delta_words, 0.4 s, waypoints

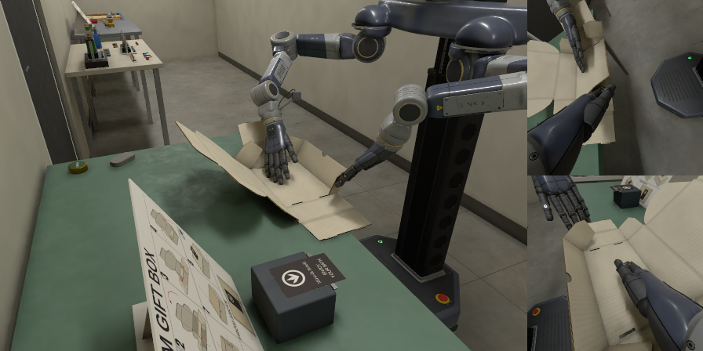R 88 528 1050, 53 85 4, -28 22 -94, 30, tips 56 104 75, 27 143 97, 5 155 100, -12 148 93, -39 124 84. L 274 478 795, 22 95 -21, 67 -30 -68, 29, tips 56 -104 74, 27 -144 97, 5 -152 103, -17 -145 98, -40 -123 85. Base. Camera 1328, -1 48 88, 100 2 0

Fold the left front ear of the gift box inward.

R right 1 down 7 away 5 tipaway 3 cw 1 tipright 2 close 2t500500500i500500500m496496504r486494506l498498503 L left 44 up 14 away 37 tipaway 1 cw 6 tipright 10 open 1t500500500i500502502m499498498r500500500l500500500 B500500500
